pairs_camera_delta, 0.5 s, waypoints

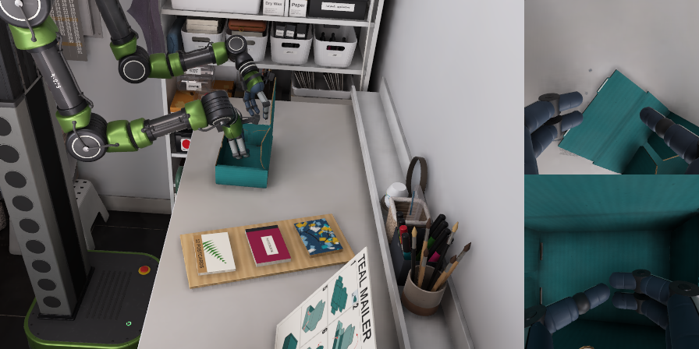R -54 -66 1543, 29 70 65, 2 68 -74, 0, tips 0 -10 129, 12 6 131, -12 7 131. L -7 -206 1759, 20 89 42, 48 28 -83, 60, tips 0 39 137, 12 -38 138, -12 -38 139. Base. Camera 923, 5 -80 -59

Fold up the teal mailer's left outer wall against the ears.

R: position x=-3 y=+29 z=+29 rotation rx=+0.3 ry=-1.1 rz=+0.6 grip=-1 thumb thumb_x=+0 thumb_y=+13 thumb_z=-7 index index_x=+0 index_y=-11 index_z=-5 middle middle_x=+0 middle_y=-12 middle_z=-5 | L: position x=+0 y=+0 z=+0 grip=+1 thumb thumb_x=+0 thumb_y=+1 thumb_z=+0 index index_x=+0 index_y=+0 index_z=+0 middle middle_x=+0 middle_y=+0 middle_z=+0
